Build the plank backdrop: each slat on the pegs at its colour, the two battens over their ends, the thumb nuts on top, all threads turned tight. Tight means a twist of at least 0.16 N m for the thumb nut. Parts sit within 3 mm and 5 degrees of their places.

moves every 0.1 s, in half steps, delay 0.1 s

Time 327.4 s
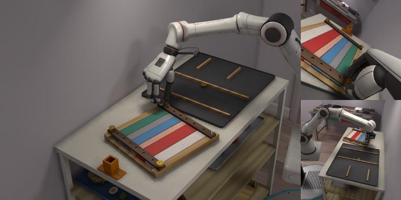C534 R501768653502600499424501435015t522548676i533584678m509585677r486561579l469559572e609678628

R502500499503556501500
R502502499503556501500
R502500499503554501500
R502500499503552501500
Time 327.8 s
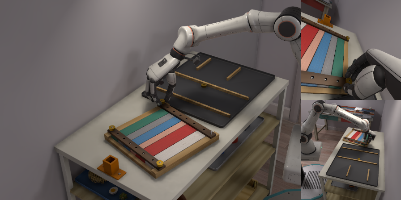C534 R501768653501600499404501473015t522548676i533584678m509585677r486561579l469559572e618670621

R503502501503550501500
R503502501503546501500
R503502501502540499500
R503502501502538499500
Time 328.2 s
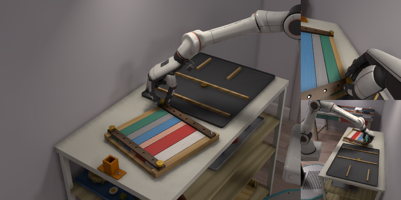C534 R501768652500600499401500511015t522548676i533584678m509584677r486561579l469559572e623666615

R503502501504538498500
R503502501504538498500i499493498m500495498
R503502503502538499500
R503502503502540499500
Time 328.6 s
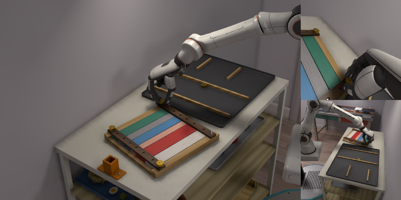C534 R501768652500600499408500539015t522548676i534584678m509584677r486561579l469559572e625665612

R503502503501544497500
R502502504503548497500
R502502506504552498500
R502500506504556498500
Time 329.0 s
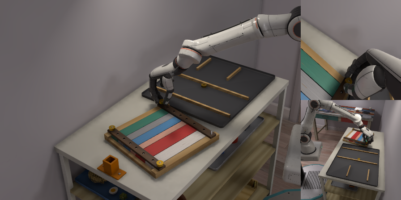C534 R501768652499600499429500571015t522548676i534584678m509584677r486561579l469559572e622666608

R502500506501556497500
R502500506501556497500
R502500506501556497500
R503500503501556497500
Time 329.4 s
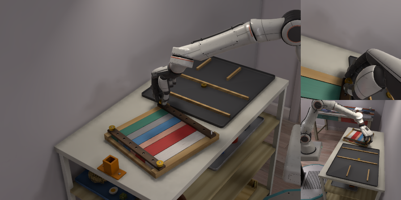C534 R501768652499600499460500592015t522547677i534583678m509584677r486561579l469559572e616669607

R503500503501558497500
R503500503501558497500
R504500505501558497500
R504500505500556496500
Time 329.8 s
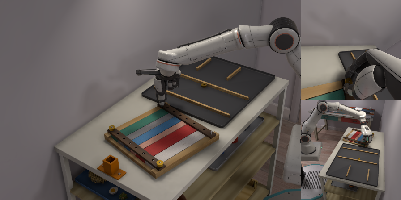C534 R501768652498600500502500600015t522547677i534583678m509584677r486561579l469559572e605675606

R503500503498556496500
R503500503499556498500
R503500503499556498500t499515495i499495498m499496499
R503500503499552498500
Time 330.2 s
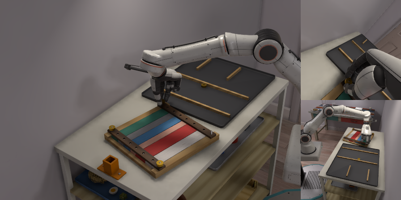C534 R501768652499600500543500590015t522547677i534583678m509584677r486561579l469559572e593686607

R503500503497540499500
R505500502497526499500
hold
hold
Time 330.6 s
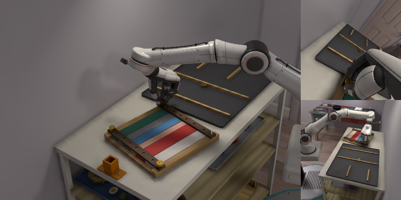C534 R500768652499600500569500573015t521547676i534583677m508584677r486561579l469559572e585698610

hold
Rt501512497i499496499m500496499
Rt500505499i500498500m500499500
Rt500499500i500501500m500501500
hold
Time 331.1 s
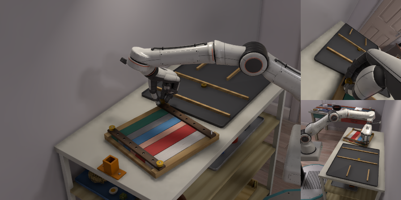C534 R500768652500600500569500572016t521547677i534583678m508584677r486561579l469559572e584698610

R503500501t500499500i500502500m500502500
Rt500499500i500503500m500503500
Rt500496500i500506500m500506500r500499501l500499501
Rt500494499i500507500m500506500r500498506l501498505
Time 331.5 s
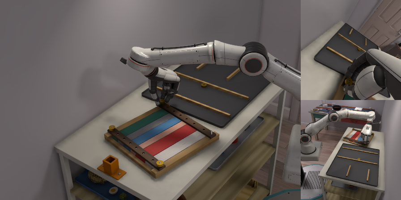C534 R501768652500600500569500572021t521544677i534585678m508587677r486561579l469559572e584698610

Rt501496500r500498505l500498504
Rr500498509l501498508
Rr500500505l500499505
R502490499502498499500t500501500r500501505l501500504
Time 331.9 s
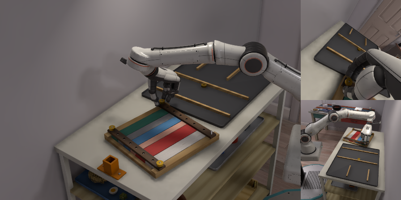C534 R501768653500600500569500572032t521539677i534592678m508592677r486559586l469557578e584699610

R502482499503494497500m501501501r500500503l501500502
R501478497503492497500l501500502
R502480499504492498500r500499502l500500502
R502486499504494498500l500499502
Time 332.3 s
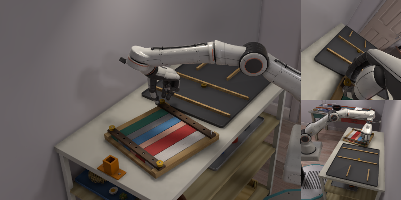C534 R501766652502600502567498575032t521540677i534592678m509593678r486559592l470556583e584698609

Rr500499501
Rr500499501l501500501
hold
hold
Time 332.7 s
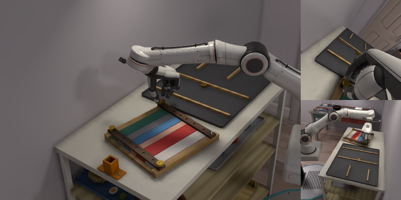C534 R501764652502600503564496576032t521540677i534592678m509594678r486557594l470556585e585698609

Rt500505500i499496500m500494499
R500498500t500511500i499491500m500489499
R500498500498498501500t500505500i500496501m500496500
R500498500498496501500t500504499i500499500m500498500r500500499l500500499
R503496501500484500500t500501500i500498500m500498500r500500501l501500500
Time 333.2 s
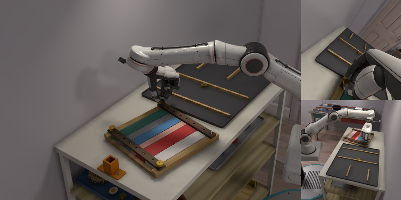C534 R500764652502600503564496577016t521548677i534586678m509585678r486557594l470556585e584698609

R504496500500470500500t500503500i500494500m500495500r500500501l501500500
R504494500500452500500t500503500i500495500
R504496500500438500500t500503499i500498499r500500499
R504496500501430502500t499500500i500499500
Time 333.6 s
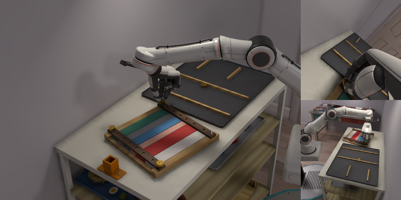C534 R500764652503600503545496589010t522550676i534582678m509582678r486557594l470556585e591689607

R504498500501428502500t500501500i500498500m500499500
R506496500499428503500t501506498i499495499m499496498r500500497l500500497
R507496501499428503500t500500501i500501500m499500500r500500501l499500500
R505496502501428502500t500499501i500502501m500501501r500500501l500500501
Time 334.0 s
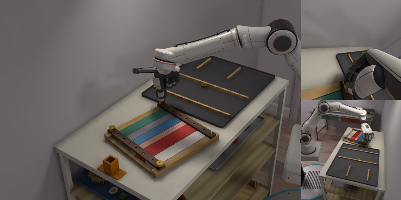C534 R500764652501600503486498599003t522554675i533578677m509579677r486557592l470556583e611671606

R504498500499428503500
R505498502499428503500
R505498502499430503500
R505498502499440503500
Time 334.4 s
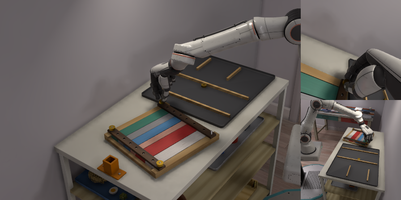C534 R501764652500600502441498581008t522552677i533581679m509581678r486557594l470556585e621666607

R503496503499452503500
R503496503497458503500
R503496501497460503500
R503498503499462503500
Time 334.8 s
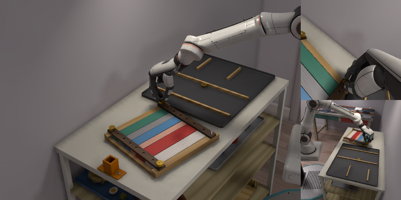C534 R501764652499600502414498552008t522552677i533581679m509581678r486557594l470556585e626664609

R503498503499462503500
R503498501498464501500
R503496501498462501500
R503498501498460501500
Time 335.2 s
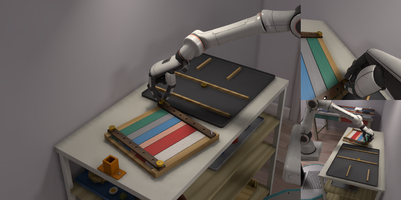C534 R501764652498600501403498526008t522552677i533581679m509581678r486557594l470556585e627664612

R502498504498460501500
R501498502496458502500
R501496502496450502500
R503498501498442501500
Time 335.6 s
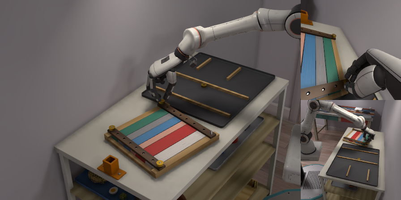C534 R501764652498600500400498495008t522552677i533581679m509581678r486557594l470556585e624666616

R503498501498434501500
R502498504496430502500
R502498504496428500500
R502500504497428499500
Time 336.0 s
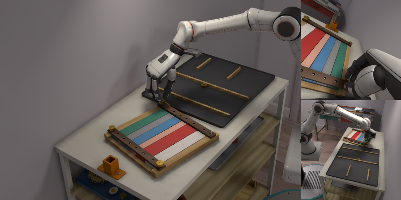C534 R501764653497600499414497449008t522552677i533581679m509581678r486557594l470556585e615673625

R501500502497430499500
R501500502497430499500
R501500502498436496500
R503500501498448496500
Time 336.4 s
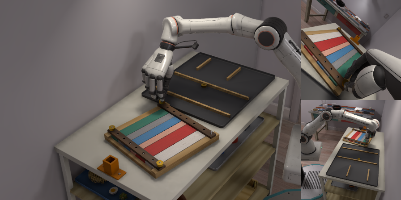C534 R500763653497600497454496411008t522552677i533581679m509581678r486557594l470556585e601687634

R502500499498454496500
R502500499498460496500
R502502499498470496500
R504500500500476496500
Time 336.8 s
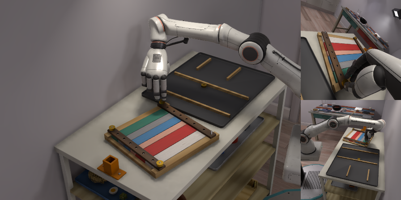C534 R500763653499600496491496400008t522552677i533581679m509581678r486557594l470556585e588709639

R504502498501482497500
R502512495499492498500
R505518496
R506518498499504498500
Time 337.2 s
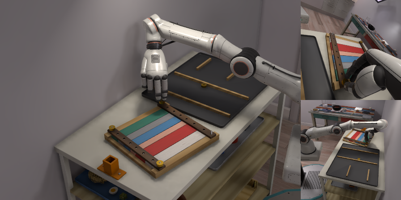C534 R500764653499600497502497400008t522552677i533581679m509581678r486557594l470556585e584720640

R506514500501510497500i500500499
R505514502501518497500m500502501
R504514505502526499500
R506512504500538500500m501504503
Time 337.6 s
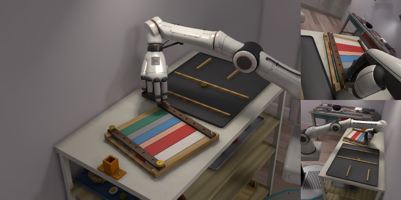C534 R500766652501600496495496400007t521551677i533581678m509579676r486557594l470556585e587711639

R506512504500546500500
R506512504502552499500m501505504
R507514501502556499500
R507514501500558500500m500505504
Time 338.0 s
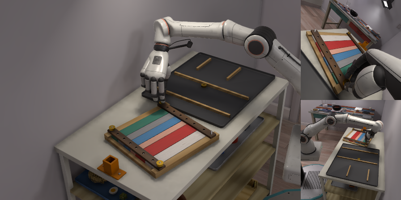C534 R500766653500600496463496407007t521552677i533581678m509579676r486557594l470556585e597693636

R507514501500558500500m500506504
R507514501502556499500
R508514499502556499500m500507505
R508514499502556499500
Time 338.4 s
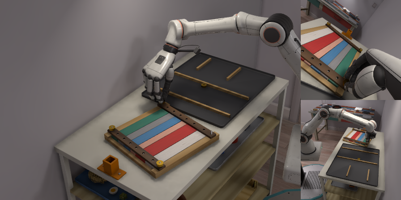C534 R500766653498600497427496432007t521552677i533581678m509579676r486557594l470556585e609679629

R506516498502558499500m501508505
R506516498502558499500
R506516498502556499500
R506516498499552498500m500509505
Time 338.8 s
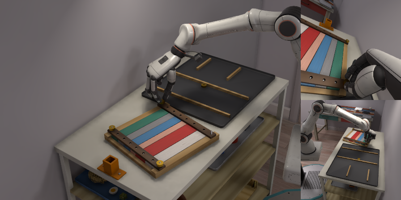C534 R500765653497600498405496469007t521552677i533581678m509580677r486557594l470556585e619670622

R505518496499550498500
R506518498501546497500
R506518498501540497500m501509505
R506518498501538497500t501500500m501509505
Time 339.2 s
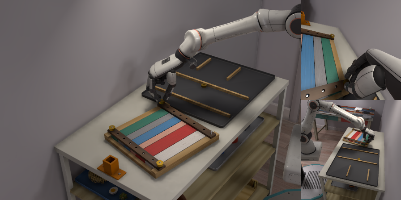C534 R501765653496600499400496506007t521552677i533581678m509580677r486557594l470556585e625666615

R506518498500536496500
R504520498500536496500m500509505
R504520498498536496500t499500500m500509505
R504518498499534498500t499500500
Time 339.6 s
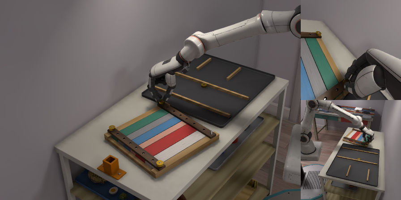C534 R501765653496600501406496534007t522552677i533581678m509580677r486557594l470556585e627664612

R504520498501536497500m501510505
R504518498500540496500
R504518498498544496500
R503518501499550498500
